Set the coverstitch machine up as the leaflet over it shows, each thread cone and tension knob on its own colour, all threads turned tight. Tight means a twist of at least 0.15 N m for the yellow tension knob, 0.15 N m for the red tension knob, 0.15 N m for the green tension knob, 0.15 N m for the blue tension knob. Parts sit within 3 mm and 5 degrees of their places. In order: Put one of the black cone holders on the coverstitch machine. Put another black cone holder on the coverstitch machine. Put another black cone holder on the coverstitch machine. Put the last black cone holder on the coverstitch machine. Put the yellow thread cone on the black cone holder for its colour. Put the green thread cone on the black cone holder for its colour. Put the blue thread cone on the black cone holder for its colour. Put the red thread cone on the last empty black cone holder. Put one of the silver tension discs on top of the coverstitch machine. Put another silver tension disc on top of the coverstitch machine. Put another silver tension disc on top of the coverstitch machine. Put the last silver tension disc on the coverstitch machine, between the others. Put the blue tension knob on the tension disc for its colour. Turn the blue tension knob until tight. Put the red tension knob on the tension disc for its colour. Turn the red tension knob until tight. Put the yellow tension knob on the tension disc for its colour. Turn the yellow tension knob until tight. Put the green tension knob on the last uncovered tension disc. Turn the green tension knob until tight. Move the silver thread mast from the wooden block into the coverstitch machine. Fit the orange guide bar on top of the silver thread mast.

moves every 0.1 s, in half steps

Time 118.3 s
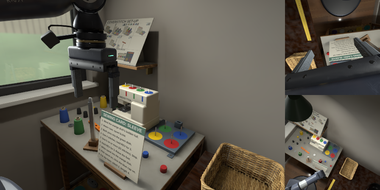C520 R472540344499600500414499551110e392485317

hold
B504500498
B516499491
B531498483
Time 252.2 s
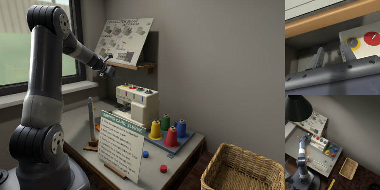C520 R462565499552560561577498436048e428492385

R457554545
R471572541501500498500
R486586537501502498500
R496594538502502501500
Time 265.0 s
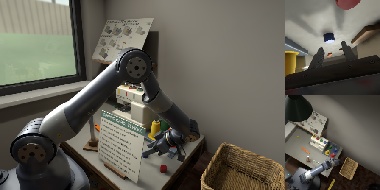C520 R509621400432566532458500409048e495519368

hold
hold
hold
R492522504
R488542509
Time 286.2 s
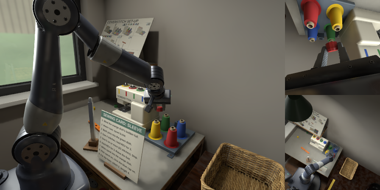C520 R525580424521578559403509522029e447488360

R456438564501524498500
R454442563506524499500
R454446563506522499500
R454456563507520500500
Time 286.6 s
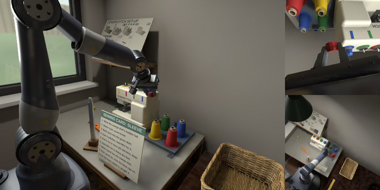C520 R514566440533576555409510541029e435486359

R454464566510520500500
R456472567511518499500
R456478567511516499500
R458482568513514500500
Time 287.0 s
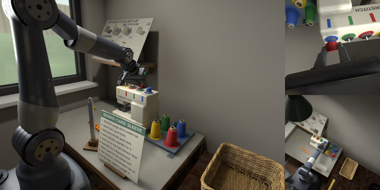C520 R504560455541572556415507553029e432485359

R459488570513514500500
R462494569513512500500
R462496572514510498500
R465504572512510497500
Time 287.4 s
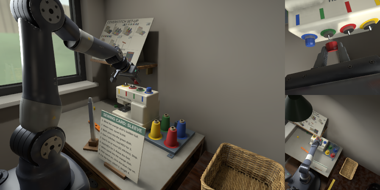C520 R495559471547566559420503560029e433486365

R468510568511510499500
R476514557510508500500
R483514542508504499500
R490508523
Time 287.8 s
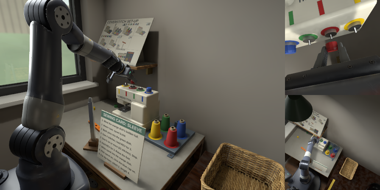C520 R490563482550562560423500564029e434488375

hold
R501498498
hold
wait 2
R501500496500502500500
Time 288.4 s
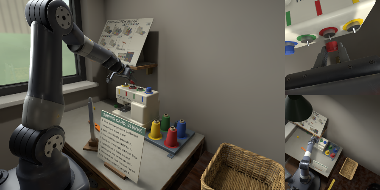C520 R490563483550562561423500564029e435489375

hold
hold
R501498498
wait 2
R501504498
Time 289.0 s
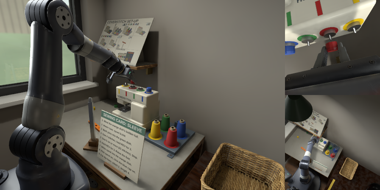C520 R490563483551562560424500565029e435489375

R500510497
R500512497
R498512499
R501514498
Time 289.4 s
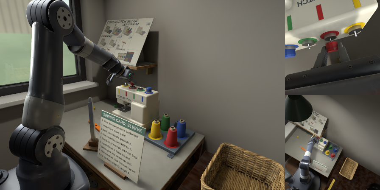C520 R490565483551562560424500565029e435489376

R501512498
R501508498
R501504498500502500500
R502502497500516500500
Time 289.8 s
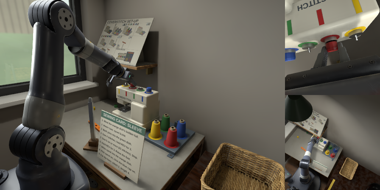C520 R490567483551562560424500565029e435489377

R502502497500530500500
R502500497500536500500
R502500497500536500500
R504500495500538500500
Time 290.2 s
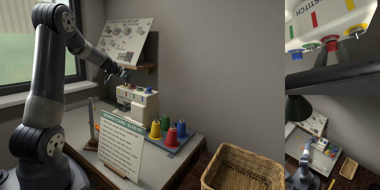C520 R490567482564562545442501582029e434491383

R502500497500536500500
R502500497500522500500
hold
hold
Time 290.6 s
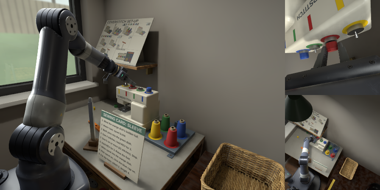C520 R491567482571562534457501590029e433493388

R501500498500500500510
R501500498500500500506
hold
hold
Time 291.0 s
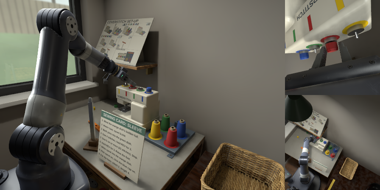C520 R491568482571562534457501590035e433493388

R502498497501500498500
R502496497509494489500
R500496497515488477500
R497498498518486471500
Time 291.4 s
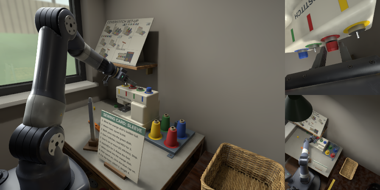C520 R491567482575553540453500588035e433492386

R498500499518486471500
R498498499518486473500
R498498499518486473500
R498498499519486472500
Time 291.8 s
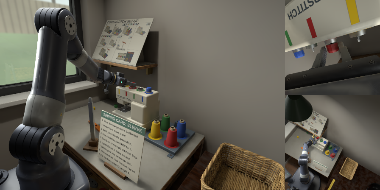C520 R491567482579531554444499583035e433493388

R497498500518488473500
R497498500511492483500
R498498499505496494500
hold
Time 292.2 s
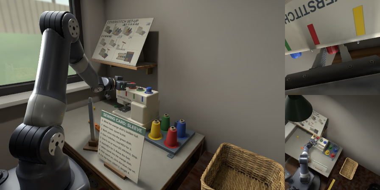C520 R490567482578516561439500579035e434494391

hold
R505498494
R512498491
R525498504
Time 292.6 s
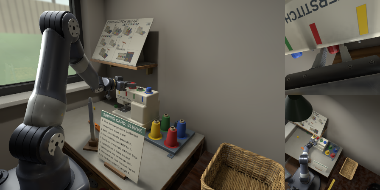C520 R491567481578516561438500579036e434494390

R538498519
R548498527
R545498527
R523498523
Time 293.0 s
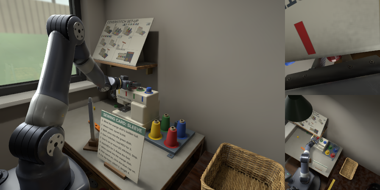C520 R498568487578516561438500579036e438497394

R499498514
R476498495
R463498476
R457498467
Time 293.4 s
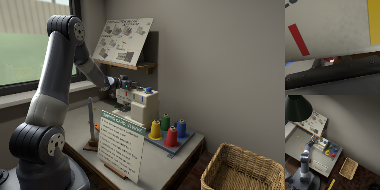C520 R496568488578516561439500579035e436496394

R460498467
R479498471
R503498480
R526500500
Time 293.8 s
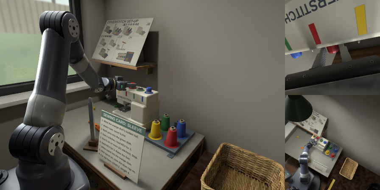C520 R491567481578516561438500579036e434494390

R538498519
R546498528
R545498527
R526498522
